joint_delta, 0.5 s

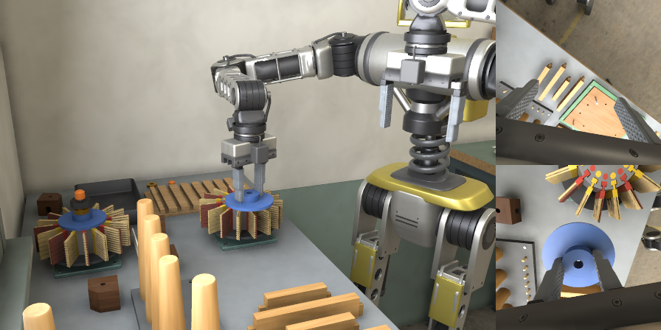R joints 77 42 -81 103 -100 92 155, 440 -165 172, 1 1 -100, -100 9 -1, 42. L joints 119 46 -94 113 -65 98 -112, 369 164 367, 0 0 -100, 0 100 0, 110. Torso joints 490. Base. Camera 1144 577 585, -65 -69 -32, -73 69 0

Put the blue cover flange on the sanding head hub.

R511736526676558509444490 L500501500500500500500500 B500500500
